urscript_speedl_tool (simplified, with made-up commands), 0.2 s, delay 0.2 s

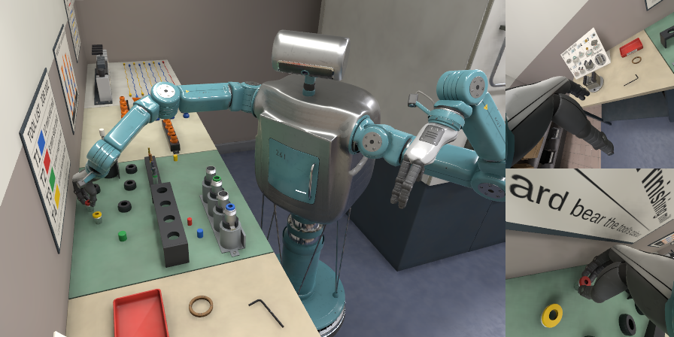R -491 716 939, 0 100 0, -84 0 55, 16, tips 15 31 124, 24 62 126, 6 62 125. L 342 423 635, 0 100 0, 65 0 76, 96, tips 15 12 123, 21 -106 124, 4 -106 125. Base. Camera 1604, 2 52 85, 100 -4 0

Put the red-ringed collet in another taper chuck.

right: speedl(in_tool([-0.043, -0.091, -0.084, 0.00, -0.01, -0.22]), a=5)
right: rq_move(252)
right: set_thumb([0.000, 0.000, 0.000])
right: set_index([0.000, 0.000, 0.000])
right: set_middle([0.000, 0.000, 0.000])
left: speedl(in_tool([0.000, 0.000, 0.000, 0.00, 0.00, 0.00]), a=5)
left: rq_move(0)
left: set_thumb([0.000, 0.000, 0.000])
left: set_index([0.000, 0.000, 0.000])
left: set_middle([0.000, 0.000, 0.000])
set_base([0.000, 0.000, 0.00])
